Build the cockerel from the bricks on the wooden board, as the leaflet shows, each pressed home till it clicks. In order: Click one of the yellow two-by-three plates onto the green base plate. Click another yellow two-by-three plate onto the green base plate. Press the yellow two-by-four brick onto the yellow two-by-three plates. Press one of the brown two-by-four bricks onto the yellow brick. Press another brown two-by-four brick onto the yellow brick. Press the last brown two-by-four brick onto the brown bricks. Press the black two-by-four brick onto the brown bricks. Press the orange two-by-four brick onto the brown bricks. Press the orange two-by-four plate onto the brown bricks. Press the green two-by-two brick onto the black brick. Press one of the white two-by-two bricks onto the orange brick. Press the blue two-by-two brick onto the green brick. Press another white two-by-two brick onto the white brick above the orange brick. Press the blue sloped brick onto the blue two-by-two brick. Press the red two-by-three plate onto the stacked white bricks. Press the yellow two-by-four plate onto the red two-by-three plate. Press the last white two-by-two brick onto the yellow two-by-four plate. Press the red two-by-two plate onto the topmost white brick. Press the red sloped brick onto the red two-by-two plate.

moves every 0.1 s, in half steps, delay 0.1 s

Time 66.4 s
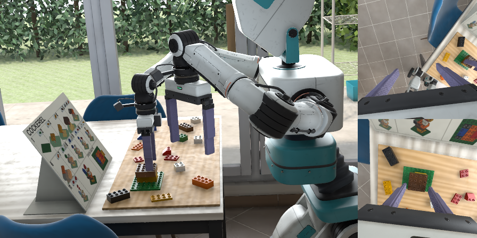C518 R459664655500600500506500600076e501587716 L492623577500600500438500578128e537589527

R529490615500484500500e534482608
R532500623501484498500e542490610
R533506625501482498500
R533508625501482498500
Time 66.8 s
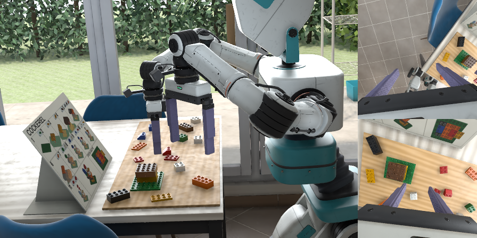C518 R466661682499600500493500600076e511584746 L492623577500600500438500578128e537589527

R531506626501482498500
R531506626501482498500
R533506625503482499500e574520582
R533506625503482499500e576522572
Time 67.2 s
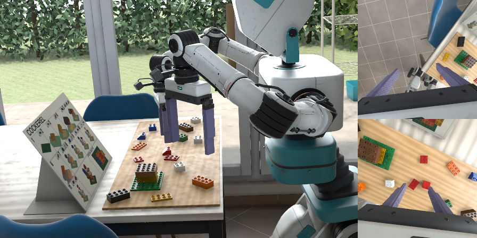C518 R472662710499600499479501598076e526589767 L492623577500600500438500578128e537589527

R531506625501482498500e577528564
R531508625501482498500
R531506625503482499500
R531504625503484499500
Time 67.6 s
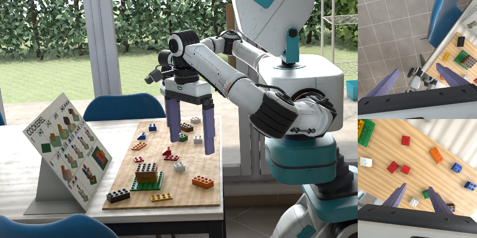C518 R478663735500600499467501594076e540594778 L492623577500600500438500578128e537589527

R531506626503484499500
R530510622503482499500
R528512612503484499500
R521520592503488499500
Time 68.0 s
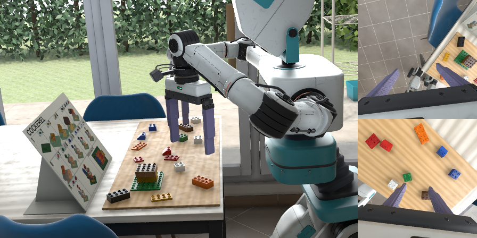C518 R486665765500600500453500588076e559606787 L492623577500600500438500578128e537589527

R514530563501492498500
R507528535500496500500
R503516514502498501500
R501508503
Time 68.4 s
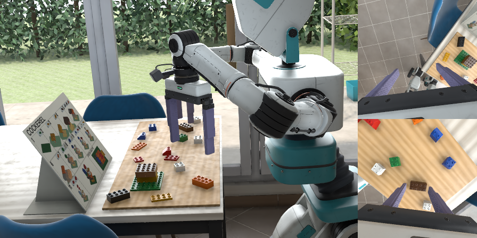C518 R488671777500600499448501585076e563609788 L492623577500600500438500578128e537589527

hold
hold
hold
R498524499
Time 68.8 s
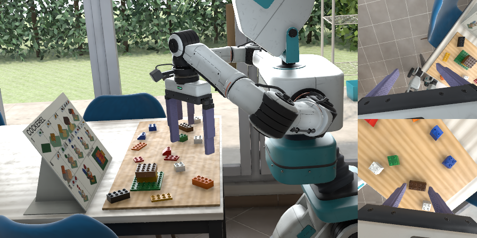C518 R489671777500600500448500585076e563609788 L492623577500600500438500578128e537589527

R498546499
R499536502
R499514502
R500504500
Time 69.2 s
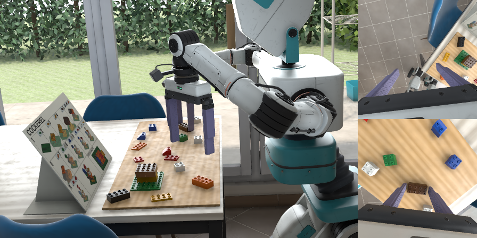C518 R488678777500600500448500585076e563609788 L492623577500600500438500578128e537589527

hold
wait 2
R500500500500500500460
R500500500500500500460
R500500500500500500460
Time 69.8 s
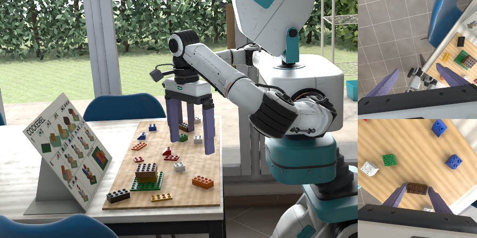C518 R488678777500600500448500585076e563610788 L492623577500600500438500578128e537589527

R500500500500500500460
R500500500500500500490
R500500500500500500490
R500490500500500500490
R501472498
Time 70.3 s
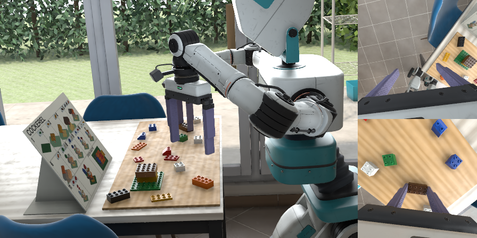C518 R488678777500600500448500585063e563610788 L492623577500600500438500578128e537589527

R495460481500496500500
R485458450500488500500e475476493
R476466418501482498500e461464490
R471476396500478500500
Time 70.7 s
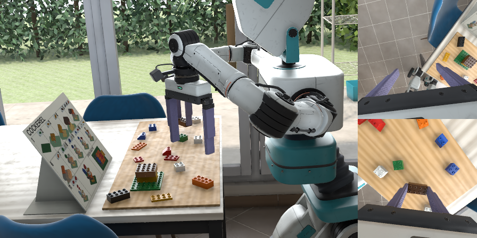C518 R486670769500600500443500582063e560607787 L492623577500600500438500578128e537589527

R467484384500474500500
R466488381498474499500
R464488380497474501500
R464488380497474501500
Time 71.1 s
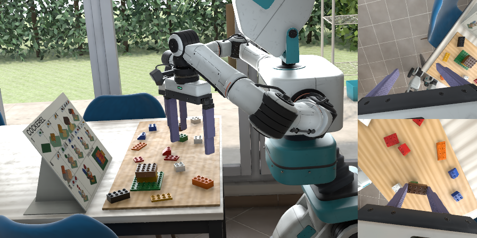C518 R478666740500600501426500567063e542597780 L492623577500600500438500578128e537589527

R465488378498474499500e421462446
R467488379498474499500e422464438
R466488381499474502500e426474433
R464488380497474501500e429480426
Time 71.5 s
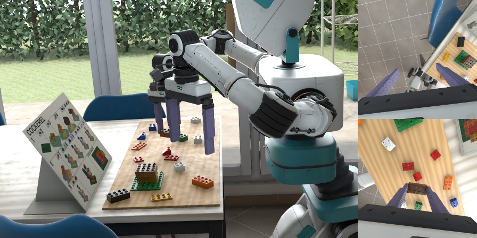C518 R472664717501600501415500553063e528590770 L492623577500600500438500578128e537589527

R464488380497474501500e433482419
R466488381499474502500
R466488381499472502500
R466488381497472501500
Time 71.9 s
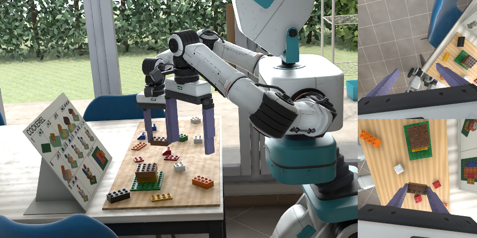C518 R465661690500600501406500535063e513587751 L492623577500600500438500578128e537589527

R465488385499474502500
R467490390499476502500
R471498400499478502500
R475504417499482502500
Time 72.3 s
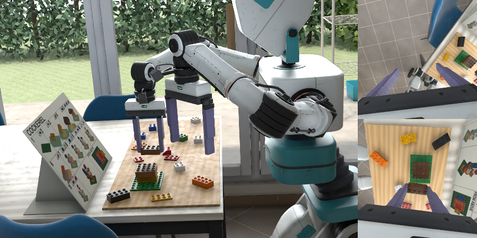C518 R458659664501600500401501516063e503588727 L492623577500600500438500578128e537589527

R481514442499488502500
R489520469499494502500
R494520489499496502500
R496512498
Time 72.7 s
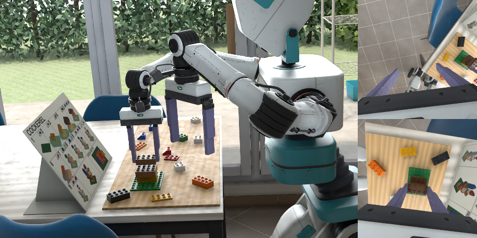C518 R455662653500600500400500508063e500591713 L492623577500600500438500578128e537589527

hold
hold
hold
hold
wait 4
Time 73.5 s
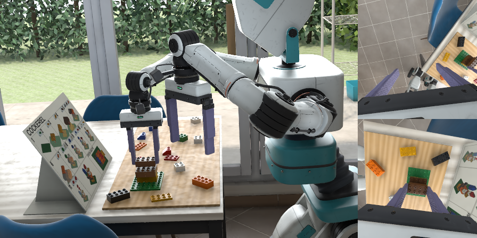C518 R455663653500600500400500507063e500592713 L492623577500600500438500578128e537589527

R500504500
R498506499
R500506500
R501506498
R500506500e501496498
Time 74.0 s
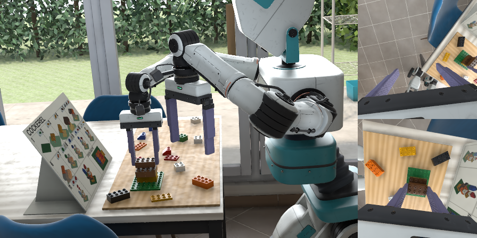C518 R455664653500600500400500507063e500592713 L492623577500600500438500578128e537589527

R500506500
R500508500
R502512501
R502518501501500498500
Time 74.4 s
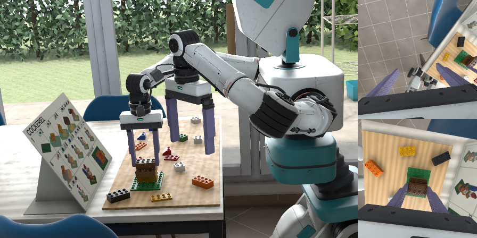C518 R455665653500600500400500507063e500592713 L492623577500600500438500578128e537589527

R504524502
R504528502
R504530502
R504528502
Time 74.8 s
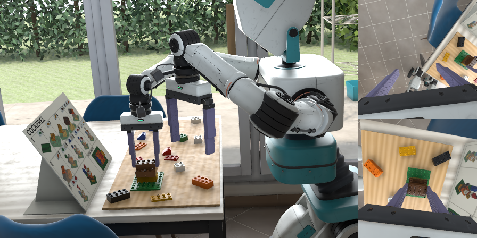C518 R455665653499600500400499507063e500592713 L492623577500600500438500578128e537589527

R504526502
R502514501
R500504500501500498500
R500500500
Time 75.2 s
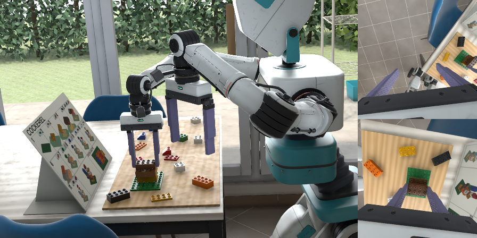C518 R455665653500600500400500507063e500592713 L492623577500600500438500578128e537589527

hold
R500500500500500500500
hold
R500500500500500500513 L500500500500500500460
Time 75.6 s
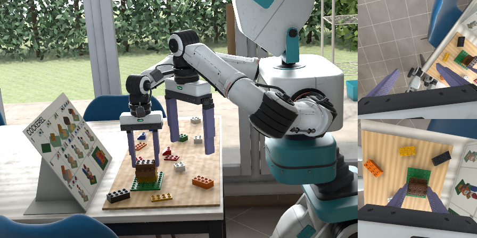C518 R455665653500600500400500507063e500592713 L492623577500600500438500578128e537589527

L500500500500500500460
L500500500500500500460
hold
L500500500500500500468
hold
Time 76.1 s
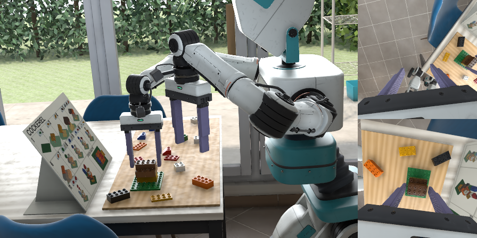C518 R455665653500600500400500507076e500592713 L492623577500600500438500578088e537589527

hold
hold
hold
hold
R500498500 L497502503500498500500
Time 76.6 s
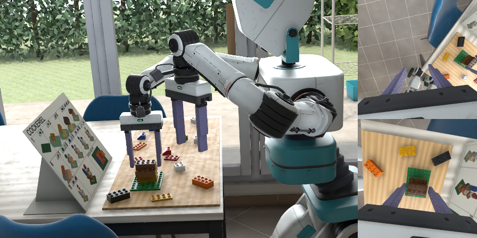C518 R455665653500600500400500507076e500592713 L492623577500600500438500578075e537589527

R500478500 L483512514500488500500e492492508
R499458506500498500500 L468526528500478500500e487482516
R496458535500486500500 L451536544500466500500e477470529
R491468572500472500500 L434546557500454500500e460474542
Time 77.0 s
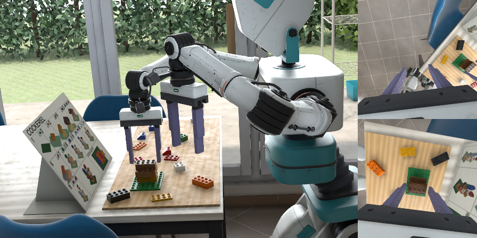C518 R455659654500600500400500505076e501589715 L487627581501600500429501570075e533585531

R487488597500462500500 L423552567499446502500
R486504609501456498500 L420558570501444503500
R484512613501454498500 L417560571501442503500
R484514613500454500500 L415562570501442503500
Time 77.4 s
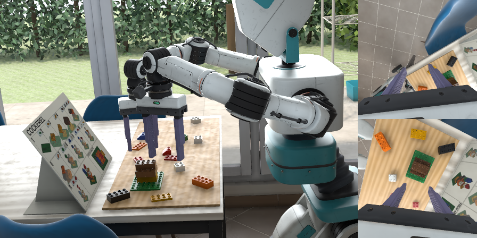C518 R451658676500600500403500475076e503590733 L470639596501600500407501536075e519584545

R485516616500454500500 L416560573501442503500
R486516614501452498500e526510561 L416560573501442503500
R484514613503452499500 L416560573501442503500
R484512613502454501500 L417562571501442503500
